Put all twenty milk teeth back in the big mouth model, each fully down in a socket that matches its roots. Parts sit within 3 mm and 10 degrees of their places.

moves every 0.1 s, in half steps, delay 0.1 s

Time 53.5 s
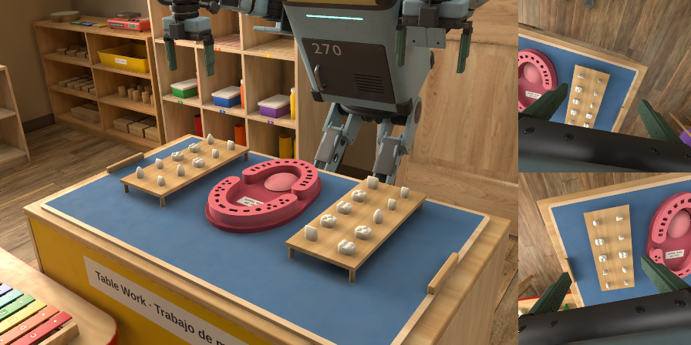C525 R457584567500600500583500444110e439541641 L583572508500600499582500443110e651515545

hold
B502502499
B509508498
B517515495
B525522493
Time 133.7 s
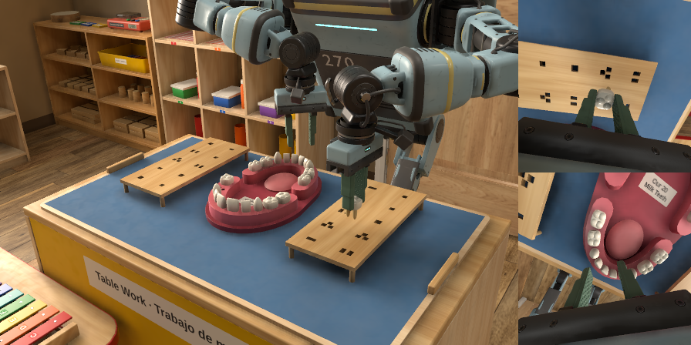C525 R516618535501600500401501485039e456545586 L535620465500600499427499431026e608563479

R392472552500464500500e435486598 L398488574500548500500e409496517
R390478554502464500500 L401496575500548500500e405498523
R390480554502464502500 L400496573500548500500e403498531
R392484554500464502500 L402500573500548500500e403500537
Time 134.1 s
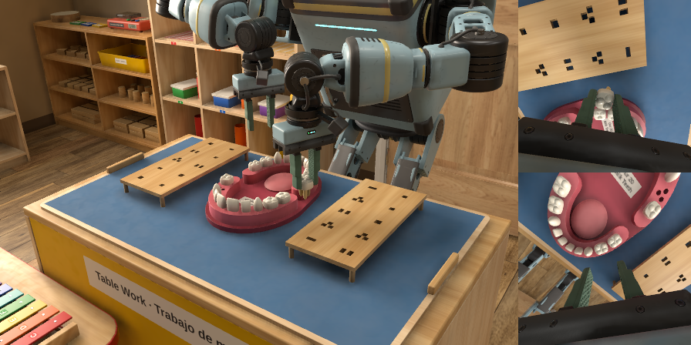C525 R492612546501600500409501459039e442543608 L513618481500600499407500462026e587562484

R390486554500464500500 L401500575500550502500e402500545
R390490554500464500500 L398500574500548502500e404502555
R392490554500464502500 L400502573500548500500e402502567
R396492552502466502500 L406508571500546500500e405504575
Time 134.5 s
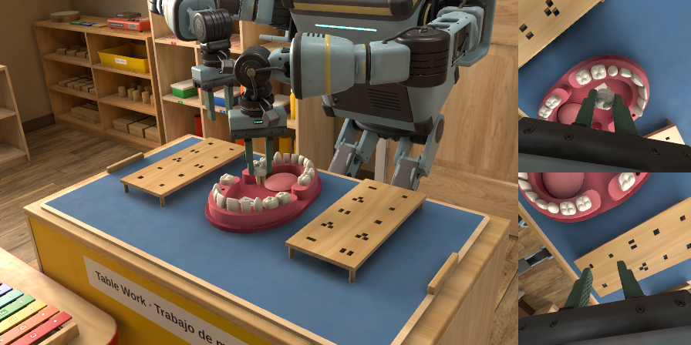C525 R468609558501600499423500436039e436546631 L491618498500600499400500499026e565562497

R406492545502470502500 L414510563500542502500e415504579
R433492532500476500500 L437510544500530502500
R459490519500486500500 L463510527500518502500
R482492509500494502500 L484506511500508500500
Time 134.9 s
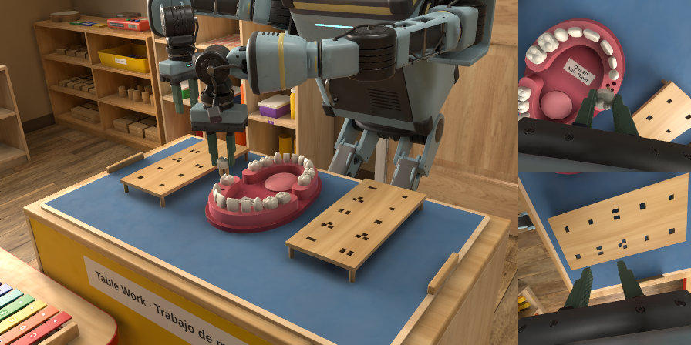C525 R449607567501600499438500421039e435548643 L474620510500600500404500526026e551564511

R496496500500498502500 L496502502500502500500
hold
hold
L500516498500500502500
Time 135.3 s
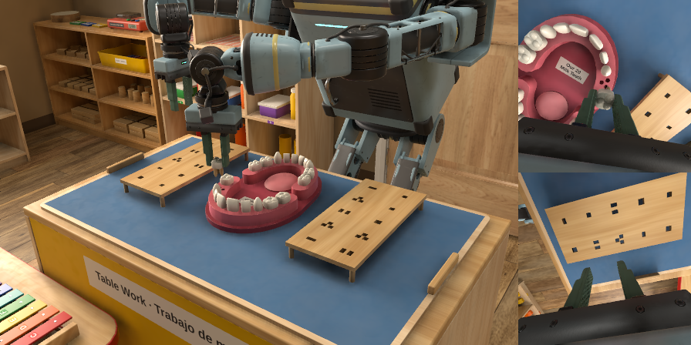C525 R448606567500600500439499420039e435548643 L473621511500600500404500528026e550564512

L500534498
L500544498500500502500
L500544500
L500540500
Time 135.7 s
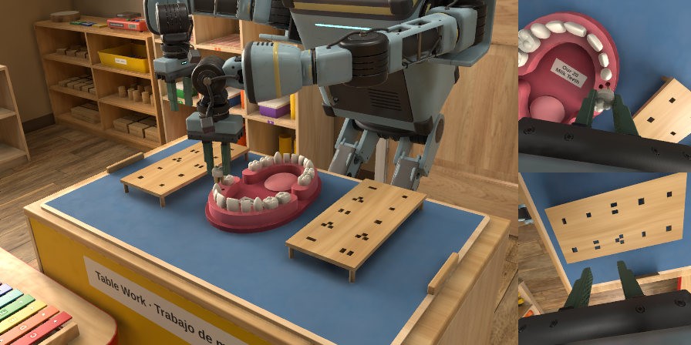C525 R448606567500600500439499420039e435548643 L473628510499600500404499529026e551569512

L500532500
L500524500
L500518500500500500510
L500508500500500500509
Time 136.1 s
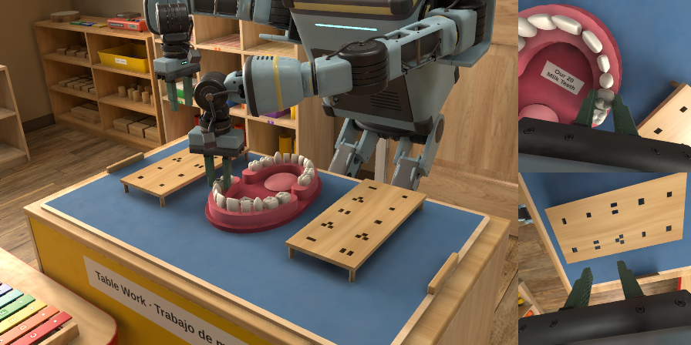C525 R448606567500600500439499420039e435548643 L473635511499600500404499529026e551572513

hold
L500500500
L500498500
L500484500
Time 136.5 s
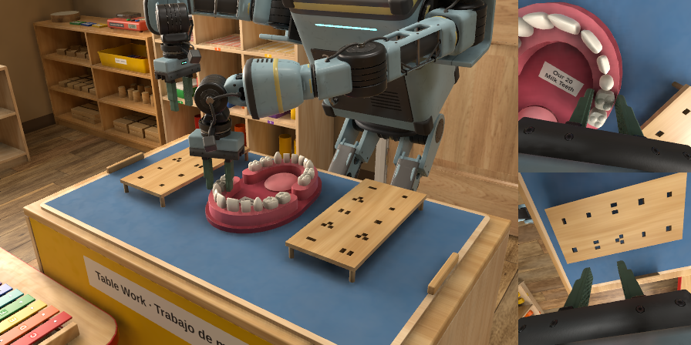C525 R448606567500600500439499420039e435548643 L473635511499600500404499529035e551572513

L500468500
L500458500
L502452498500498500505
L514448496500494500500e517466475
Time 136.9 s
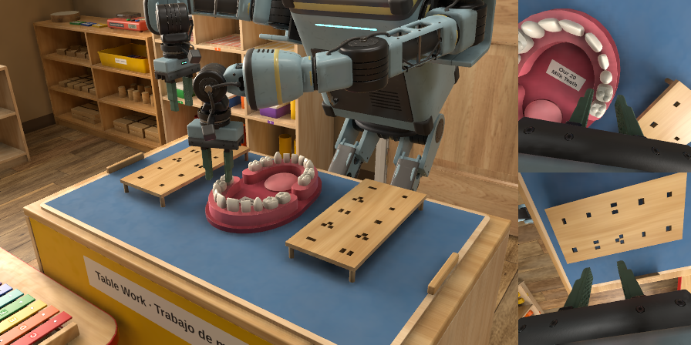C525 R448606567500600500439499420039e435548643 L473627510499600500404499528040e551568511

L532446489500488500500
L559452478500478500500
L585458469500468500500
L603468462502460498500e595482423
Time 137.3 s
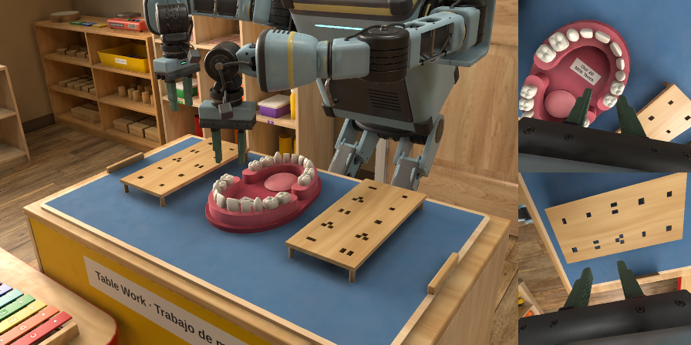C525 R448606567500600500439499420039e435548643 L485616506498600499401498512040e563562498

L609472460502458498500e602482430
L609476458502458498500e606488440
L609482460502458498500e602492452
L611484460502456498500e611494458
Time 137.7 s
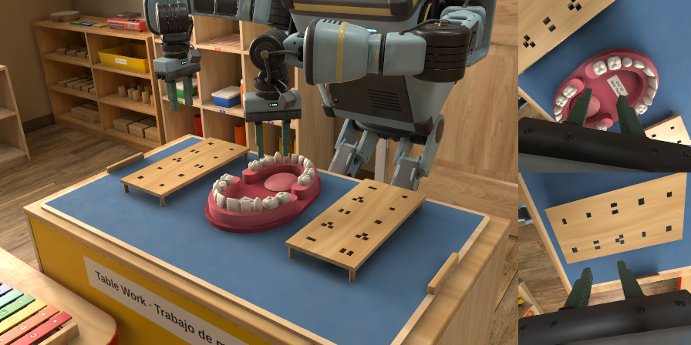C525 R448606567500600500439499420039e435548643 L509610497499600499402498480040e586559485

L613488460502456498500e613496466
L613492458500456498500e609496476
L609490460500458498500e608492486
L609494460502458498500
